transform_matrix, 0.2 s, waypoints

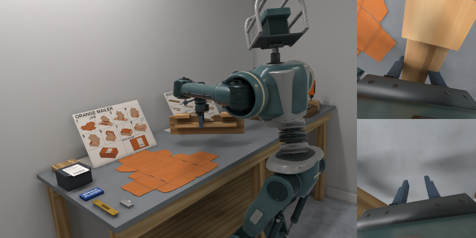R 471 -352 149, 0 0 -100, 7 -100 0, 40. L 497 -41 129, 0 0 -100, 56 -83 0, 58. Base. Camera -598 1180 590, 70 -67 -25, -70 -71 -8
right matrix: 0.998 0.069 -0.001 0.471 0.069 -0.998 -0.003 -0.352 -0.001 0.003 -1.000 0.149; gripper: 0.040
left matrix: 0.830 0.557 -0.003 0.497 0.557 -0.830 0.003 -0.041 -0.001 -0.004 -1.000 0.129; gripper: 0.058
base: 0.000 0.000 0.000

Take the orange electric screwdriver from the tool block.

right matrix: 0.998 0.069 -0.001 0.470 0.069 -0.998 -0.003 -0.351 -0.001 0.003 -1.000 0.149
left matrix: 0.828 0.560 -0.010 0.497 0.560 -0.828 -0.005 -0.041 -0.011 -0.001 -1.000 0.132; gripper: 0.018
